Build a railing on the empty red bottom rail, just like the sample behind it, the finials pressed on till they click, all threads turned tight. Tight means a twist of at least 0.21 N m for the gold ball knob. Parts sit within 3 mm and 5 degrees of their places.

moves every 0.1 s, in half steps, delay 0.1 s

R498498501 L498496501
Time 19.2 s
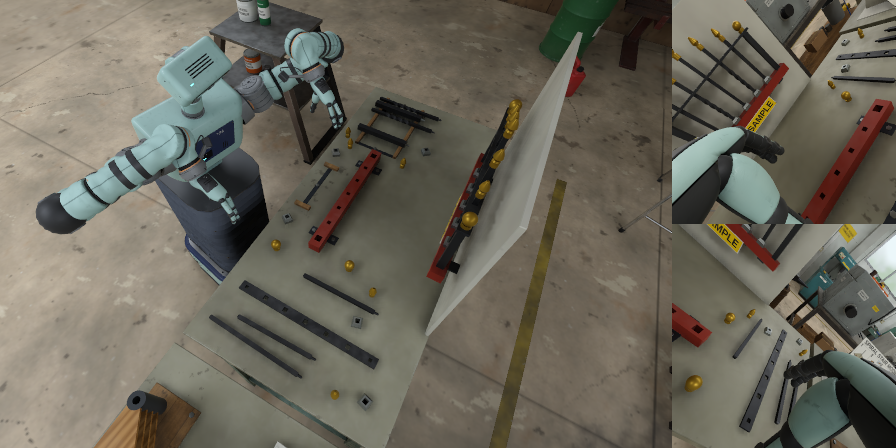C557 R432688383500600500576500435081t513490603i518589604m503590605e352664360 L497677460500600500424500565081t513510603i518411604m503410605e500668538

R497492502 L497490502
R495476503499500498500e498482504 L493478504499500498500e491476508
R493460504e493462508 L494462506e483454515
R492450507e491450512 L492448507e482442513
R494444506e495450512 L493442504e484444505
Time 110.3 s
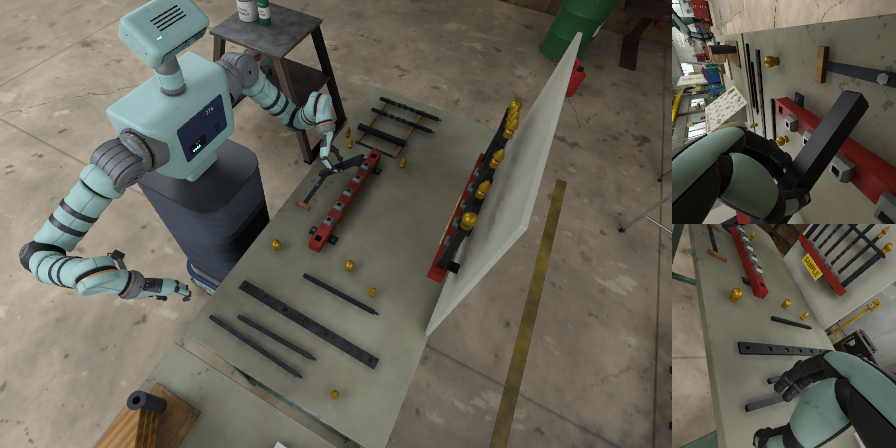C557 R403717332500600500599500511039t512514605i520565606m506565605e320704353 L509717446571566477543484589014t517474604i521446605m506448605e467733523

L433504409514492479500e495514412
L434502413512492480500e491510407
L442498418506494478500
L453494425500498479500
L469488439491506480500
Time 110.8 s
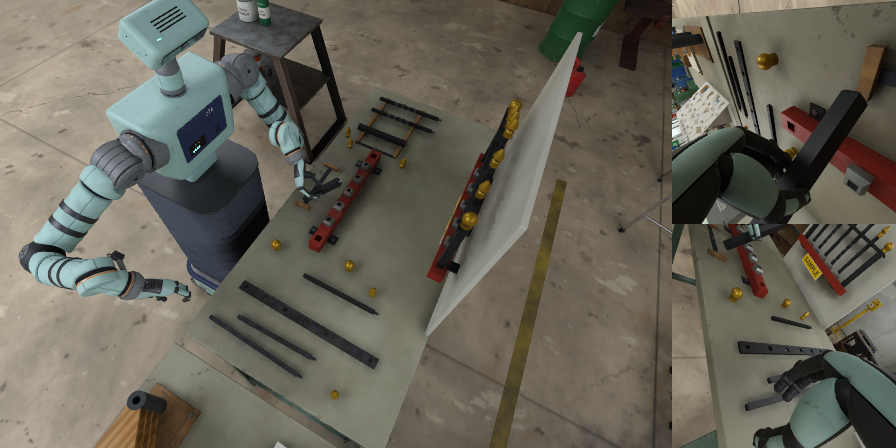C557 R403717331500600500599500511039t512514605i520565606m506565605e320704353 L493719421585552489531468589014t517474604i521446605m506448605e465736499

L487484450483512477500
L498484458477514478500
L504482461474516478500
L507480462474518478500
L506480460474520478500
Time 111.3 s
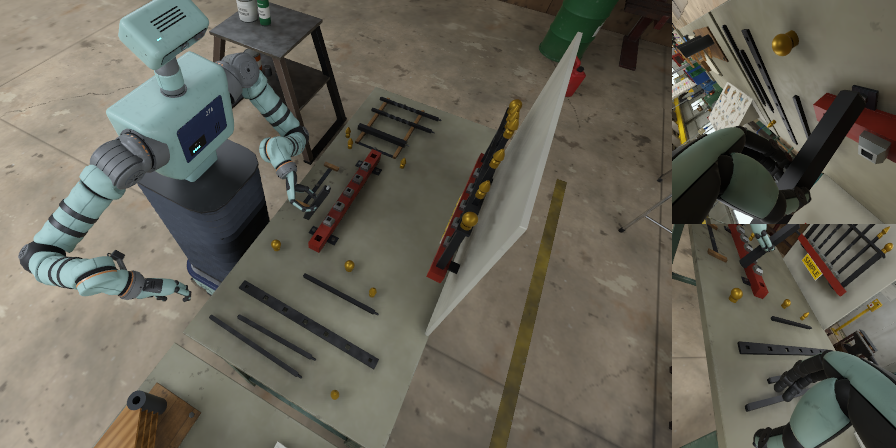C557 R403717331500600500599500511039t512514605i520565606m506565605e320704353 L491715407592530473535477591014t518474604i521446605m506448605e470733498

L506480460472520479500
L506482465474518478500
L507490471479514482500
L505500479483512486500
L503506489491508491500
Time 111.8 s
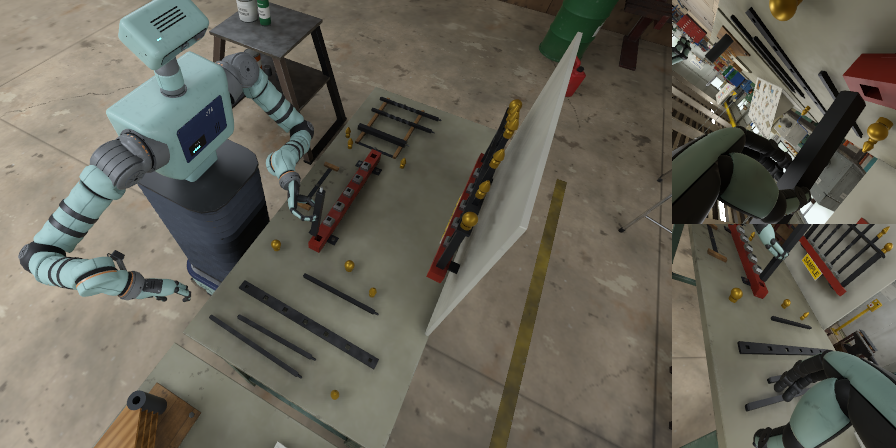C557 R403717331500600500599500511039t512514605i520565606m506565605e320704353 L492711395589505455545489589014t518474604i521446605m505448605e475730502

L504508498495504496500
hold
hold
hold
hold
hold
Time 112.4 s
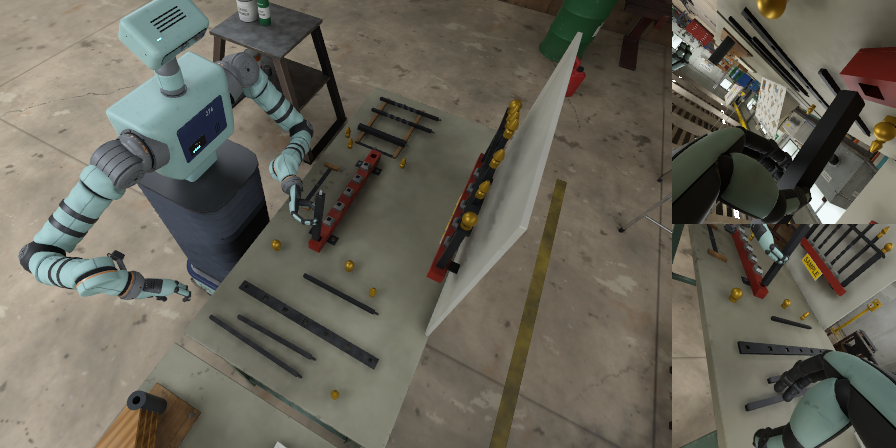C557 R403717331500600500599500511039t512514605i520565606m506565605e320704353 L493713394588501452547491588014t519474604i521446605m505448605e474731503

L500494504
hold
hold
hold
L499496503504500495500
L498496501509502491500
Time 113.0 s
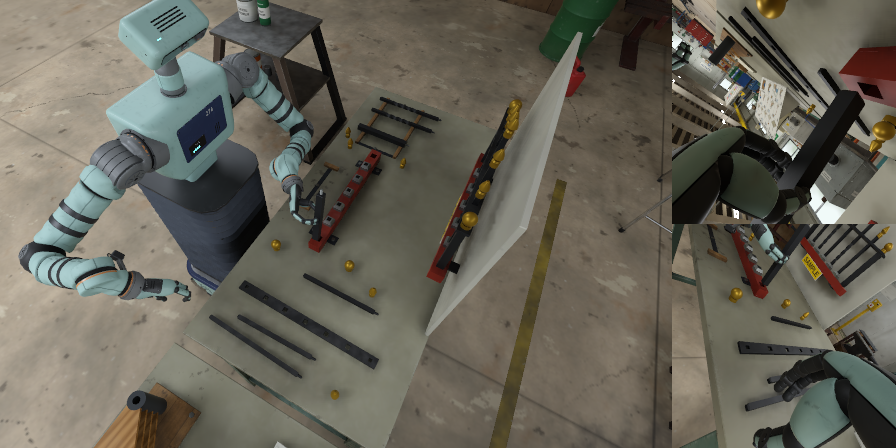C557 R403717331500600500599500511039t512514605i520565606m506565605e320704353 L493713394588500453547490588014t519474604i521446605m505448605e474730504

L498494501509502491500
L499494503509502491500
L497496504506502494500
hold
hold
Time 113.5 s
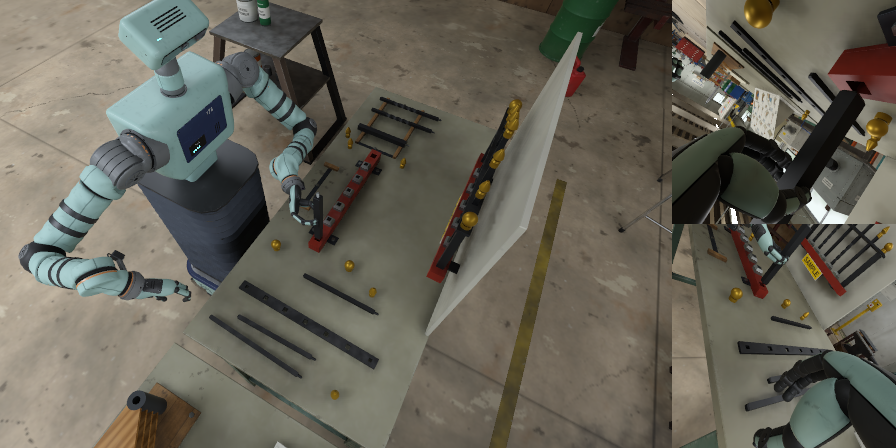C557 R403717331500600500599500511039t512514605i520565606m506565605e320704353 L493713394587498451548481586014t519474604i521446605m505448605e477728503

hold
hold
hold
L496494502
hold
hold
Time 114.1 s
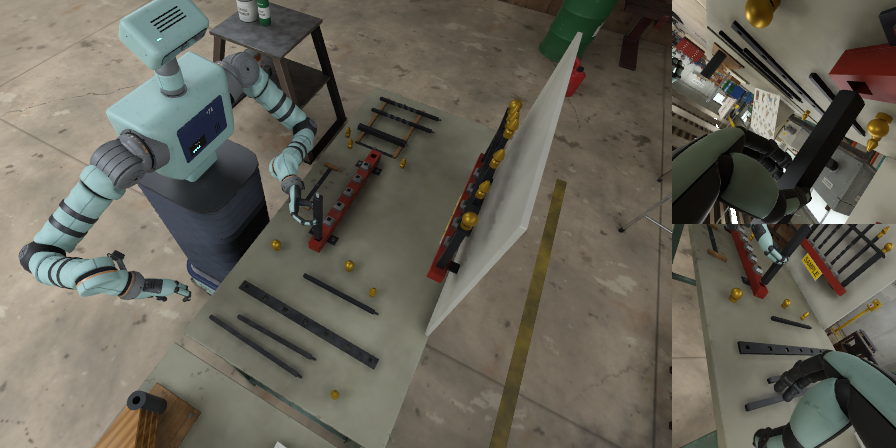C557 R403717331500600500599500511039t512514605i520565606m506565605e320704353 L492713393587498451548481586014t519474604i521446605m505448605e477728503

hold
L499500503
L500504504501500497500
L500506504
L499510503
L497514504
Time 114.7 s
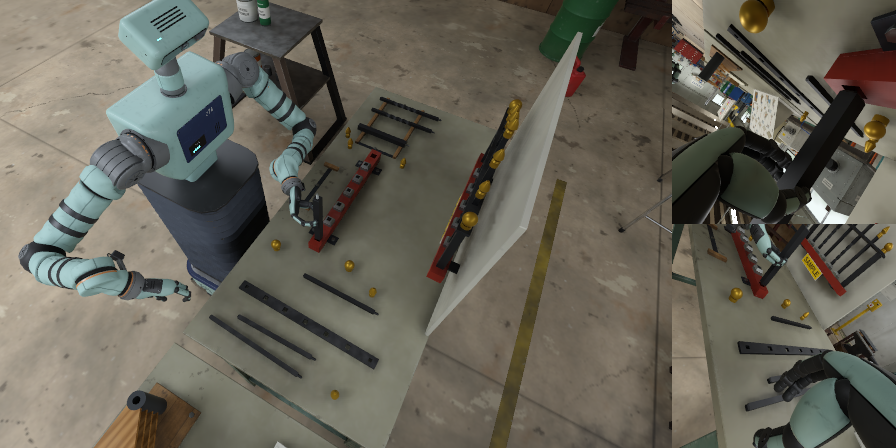C557 R403717331500600500599500511039t512514605i520565606m506565605e320704353 L493715394587497451548480586014t519474604i521446605m505448605e477728504

L497518504
L497524504
L499524503
L499516503
L499508503
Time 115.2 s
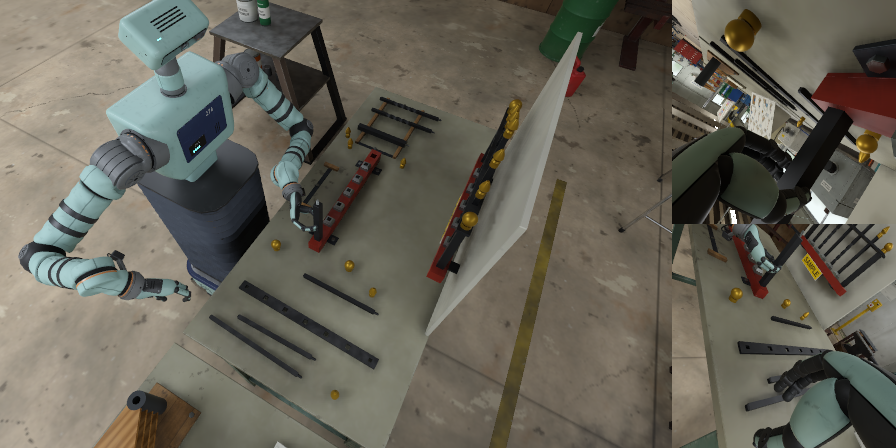C557 R403717331500600500599500511039t512514605i520565606m506565605e320704353 L493722394587497451548480586014t519474604i521446605m505448605e474731505

L499502503
hold
hold
L499498503t499490497i499506498m500505498
Lt501500500i500501500m500501500
Lt500501500i500499500m500499500
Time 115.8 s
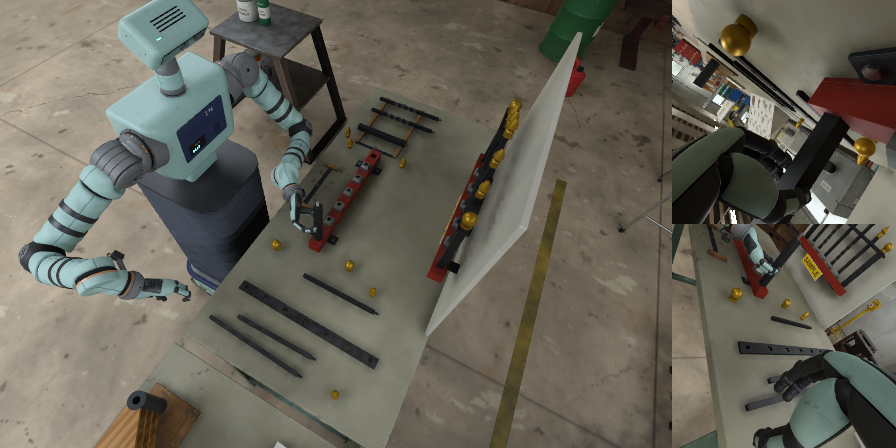C557 R403717331500600500599500511039t512514605i520565606m506565605e320704353 L493723393587497451548480586014t518474604i521446605m505448605e473731506

Lt500501500i500498500m500498500
Lt500501500i500498500m500497500
Lt500502500i500497500m500497500
Lt498507500i500494500m500493500
Lt496506500i499496500
Lt496504500m500495500
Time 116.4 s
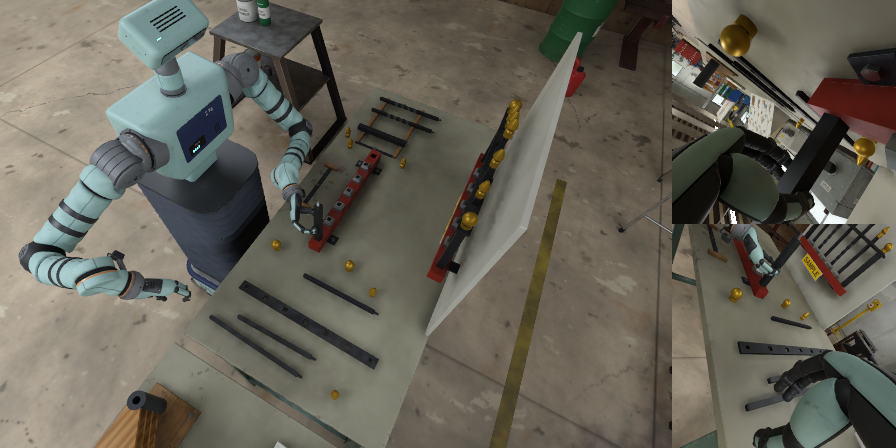C557 R403717331500600500599500511039t512514605i520565606m506565605e320704353 L493723393587497451548480586029t517481604i521439606m506441605e473731506

Lt496502500
hold
hold
hold
R506500499500496500500t500499500m500501500 L487496509
R518504495500490500500 L474498519501500502500
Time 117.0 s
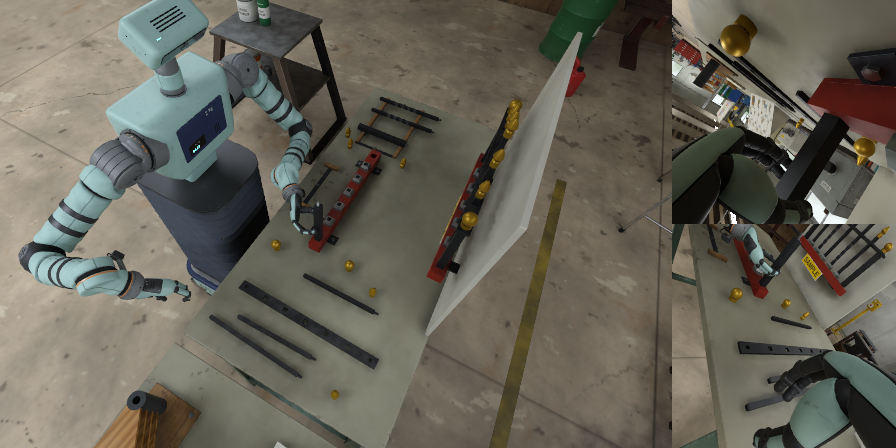C557 R403717331500600500599500511039t512514605i520565606m506565605e320704353 L493723393587497451548480586032t513483604i520439606m506438605e473731506

R533510489500482500500 L470500532500498504500
R545516482500474500500 L473500547500494509500
R554520478499470498500 L494500556501488518500
R560522477497466499500e570510462 L519500560502484524500
R562522476497464499500e578510463 L538502561504480528500
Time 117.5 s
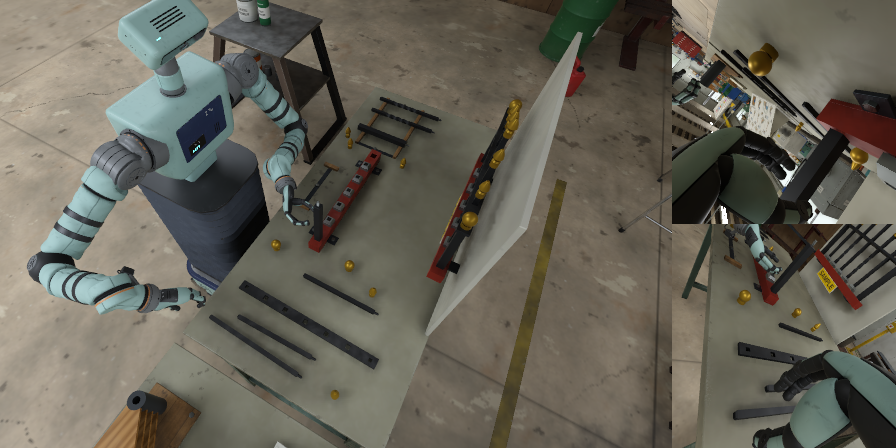C557 R413721327500600501595500530040t512513605i520565606m506566605e330704345 L487724403589505455545483588032t513483604i520439606m506438605e468735512

R564522475499466498500e580508468 L549502562502478529500
R564522475499466498500e585506472 L553502564503478530500
R562522476497464499500e587506476 L553502564503478530500
R560522477497466499500e592504480 L552502563503478530500
R562522476499466498500e594502485 L553502564503476530500
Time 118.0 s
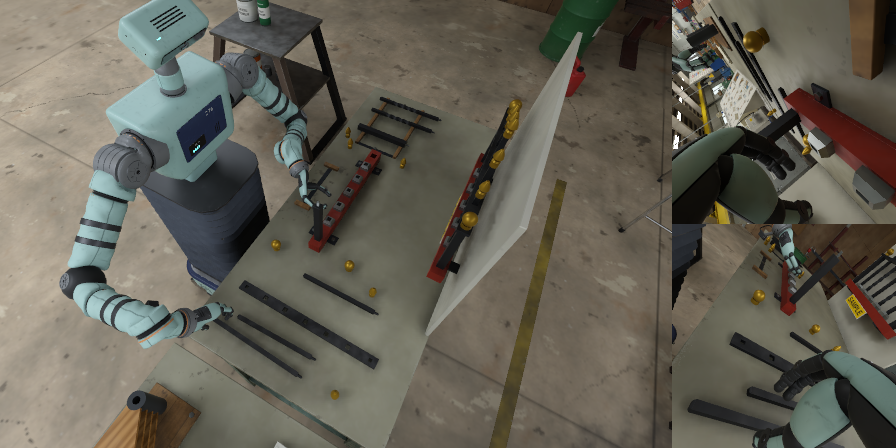C557 R430729319500600500580500560040t512513605i520565606m506566605e353705336 L500726421591531473531491595032t513483604i520439606m506438605e467733522

R562522476499466498500e600498491 L548502567501476531500
R560524477497466499500 L543504570501478531500
R551526481497470499500 L535504577500478530500
R540528485497478499500 L526508581498476530500
R526522493497486499500 L521506584498476530500
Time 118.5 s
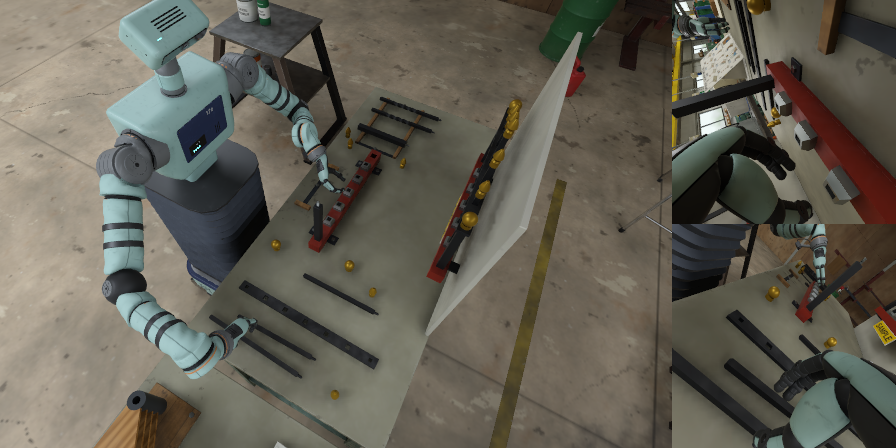C557 R447737312500600501557499582040t512513605i520565606m506566605e379704334 L513729440581558492513496599032t513483604i520439606m506438605e468729532

R511514499497492499500 L520506587497478529500
R501506502 L520508587496478530500
R499500503 L517506586497476531500
L514498588497476531500
L510490590496478530500
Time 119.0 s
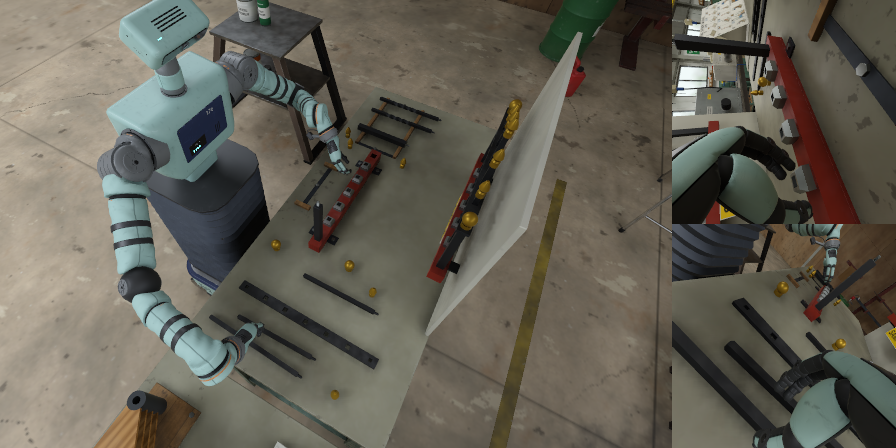C557 R450741311500600500551500586040t512513605i520565606m506566605e386704335 L518732464561579505491500600032t513483604i520439606m506438605e465722548

L502476592496478530500e483450561
L494460594493478529500e479442562
L487452593491478530500e473436563
L482452594491480530500e465436558
L475456593489482531500e455446552
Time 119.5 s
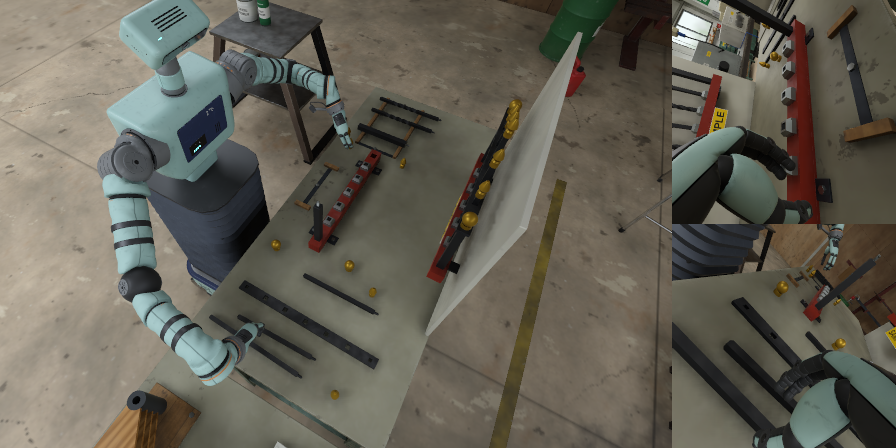C557 R450741311500600500551500586040t512513605i520565606m506566605e386704335 L517725490534593509471501596032t513483604i520439606m506438605e459707566

L467464591490482533500e447458545
L459474584489486531500e443472533
L454482575489490526500
L462490555493492520500
L475494534496496514500
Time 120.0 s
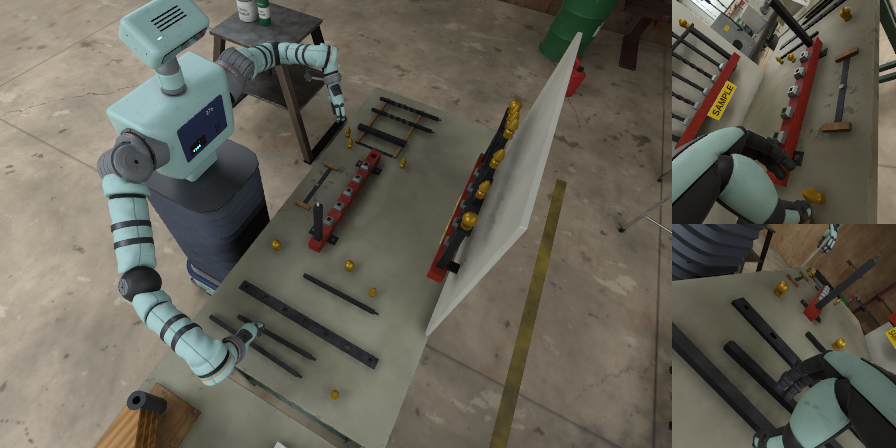C557 R450741311500600500551500586040t512513605i520565606m506566605e386704335 L506717513507600501457502590032t513483604i520439606m506438605e442698577

L488496516
hold
L498498501501500502500
hold
hold
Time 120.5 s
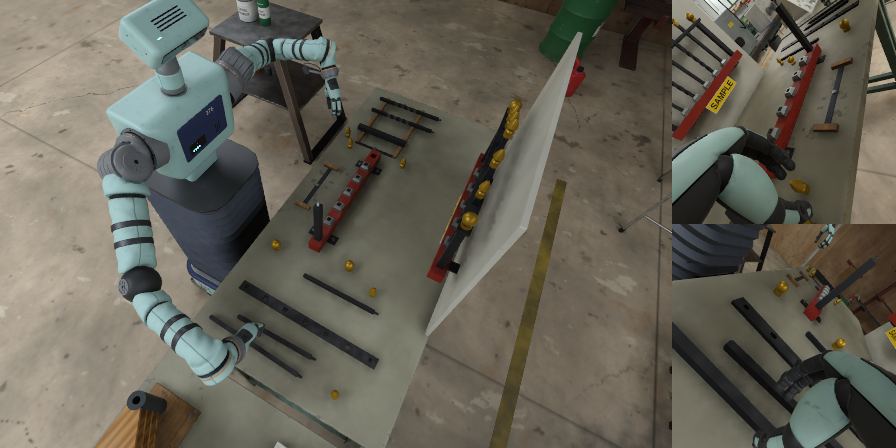C557 R451741311500600500551500586040t512513605i520565606m506566605e386704335 L503716517500600499456501590032t513483604i520439606m506438605e439696579

L498498501
hold
hold
R499496498
hold
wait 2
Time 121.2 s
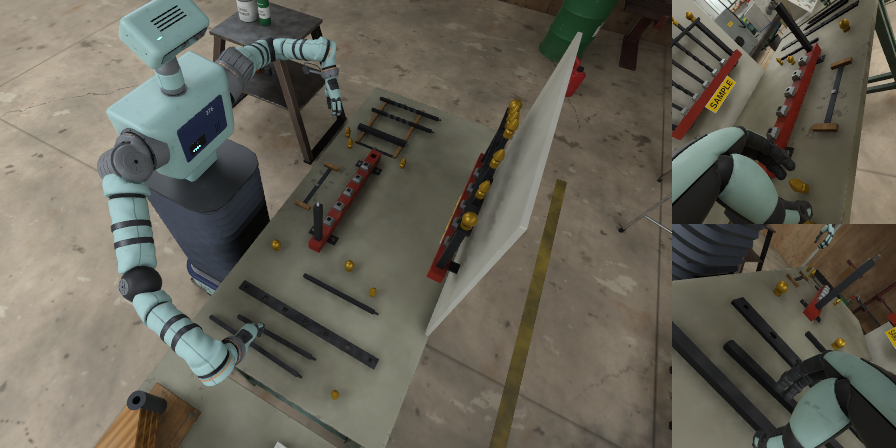C557 R451741311500600500551500586040t512513605i520565606m506566605e386704335 L503717517500600500456500590032t513483604i520439606m506438605e439696579

R496508500t500506500i500495500m500495500
R496522500
R497530499m500495500
R497530499t500505499i500496499m500497499
R498520501t500501500i500499500m500499500
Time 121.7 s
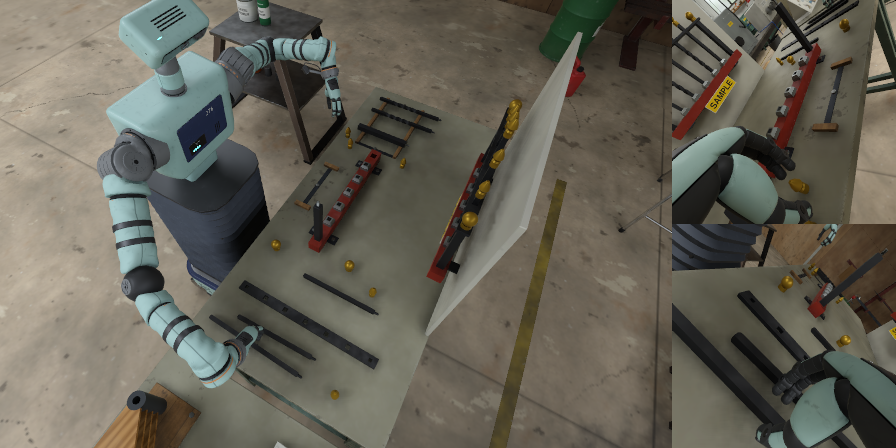C557 R450746310500600500551500586030t513518605i520560606m506561605e387705336 L503717517500600500456500590032t513483604i520439606m506438605e439696579

R498510501
Rt500499500i500501500
hold
R498498501
hold
Rt500503500i500497500m500497500
Rt500505500i500495500m500495500
Rt500505500i500495500m500495500
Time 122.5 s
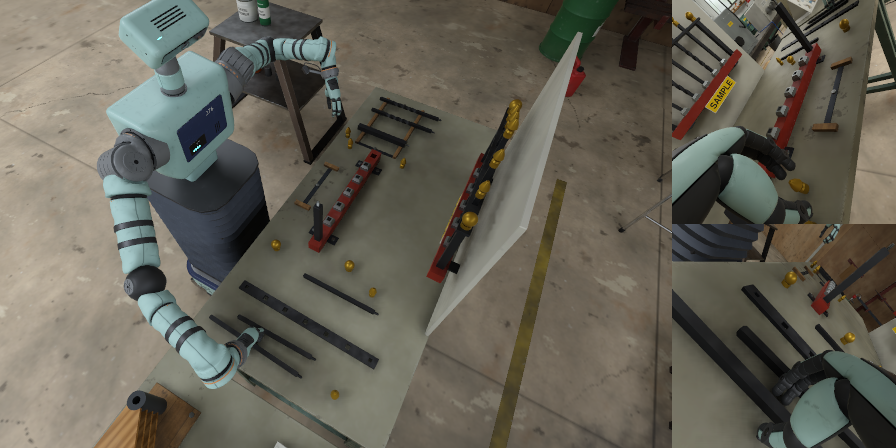C557 R450749310500600500551500586026t513520604i520558605m506559605e387707337 L503717517500600500456500590032t513483604i520439606m506438605e439696579

Rt500505500i500495500m500495500
Rt500504500i500495500m500495500
Rt500504500i500495500m500495500
Rt500505500i500495500m500495500
Rt500505500i499500500m500499500
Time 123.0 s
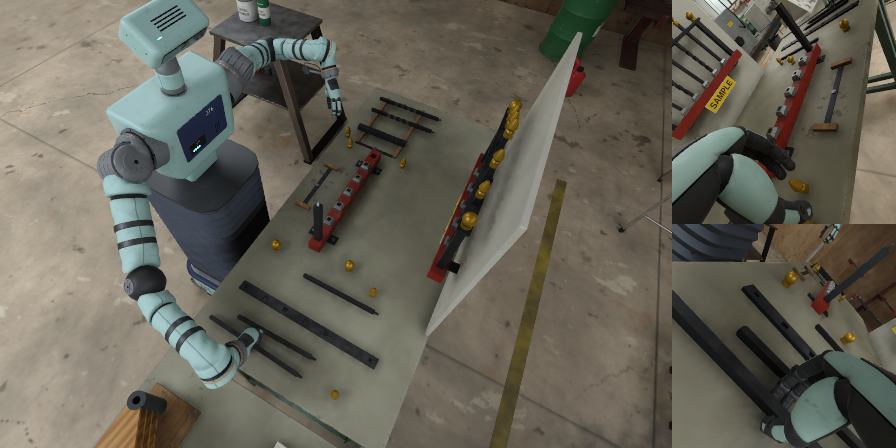C557 R450749310500600500551500586013t513526605i520552606m506552606e387707337 L503717517500600500456500590032t513483604i520439606m506438605e439696579

Rt500503500i500501500
Rt501507497i499495498m500496498
Rt501514495i499491497m499491496
Rt502519492i498488496m499488495
hold
hold
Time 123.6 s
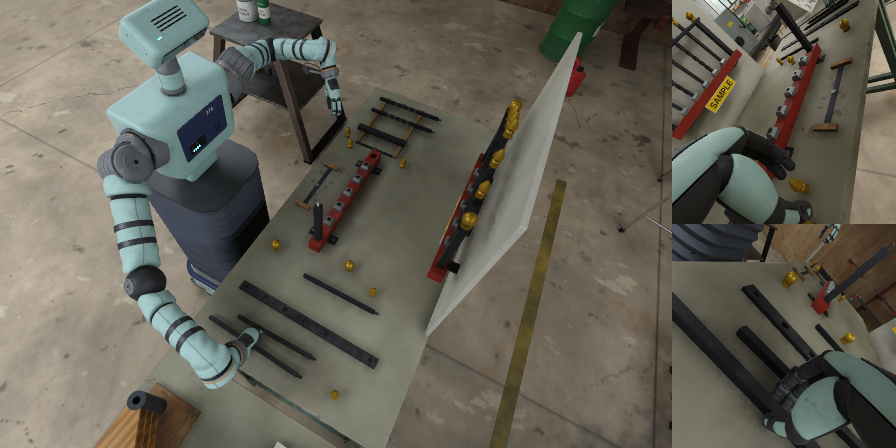C557 R450749310500600500551500586007t513530604i520549605m506549605e387707337 L503717517500600500456500590032t513483604i520439606m506438605e439696579

Rt503518492
hold
hold
Rt503518493
hold
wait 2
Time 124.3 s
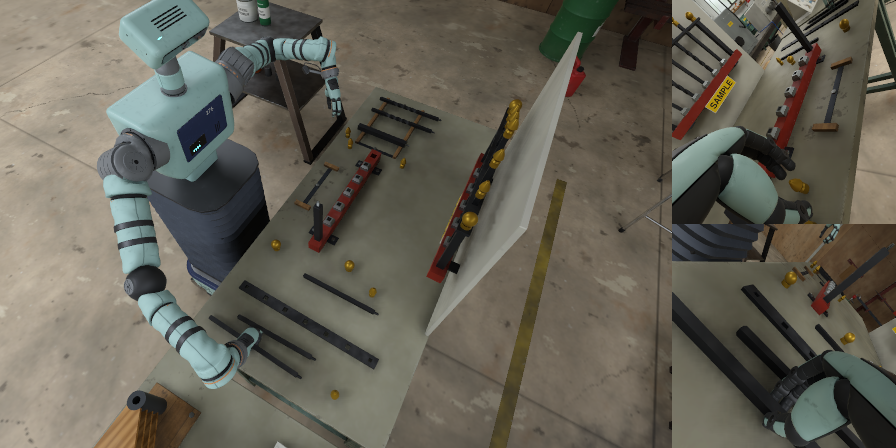C557 R450749310500600500551500586007t513529604i520549605m506549605e387707337 L503717517500600500456500590032t513483604i520439606m506438605e439696579

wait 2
R498490501
R496480502
R487464505
R477454512
R463450520
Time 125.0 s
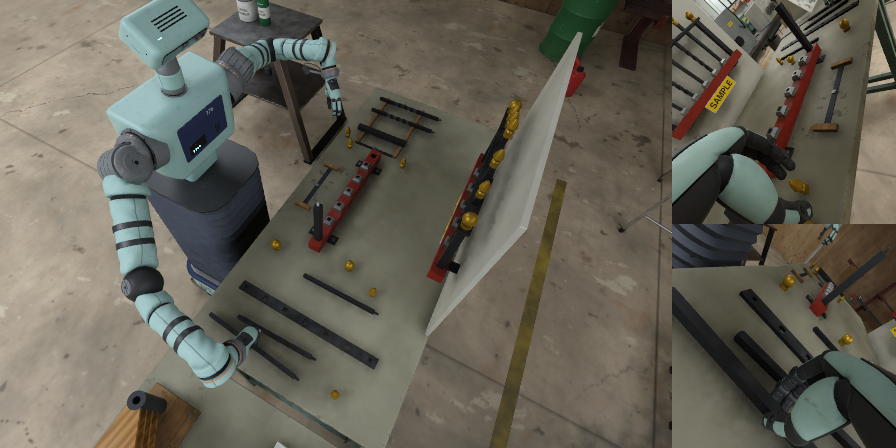C557 R449746311500600500551500586007t514529604i520549605m506548605e385706336 L503717517500600500456500590032t513483604i520439606m506438605e439696579

R453456526
R459468525
R471480518503500501500
R484488509
R495494503
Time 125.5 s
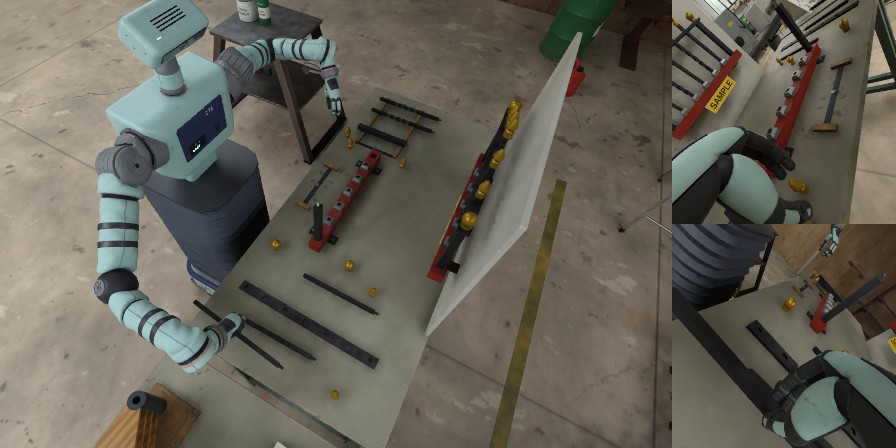C557 R440737316500600499551500586007t514529604i520549605m506548605e371705334 L503716517500600500456500590032t513483604i520439606m506438605e439696579

hold
hold
hold
B500508500
B500522500
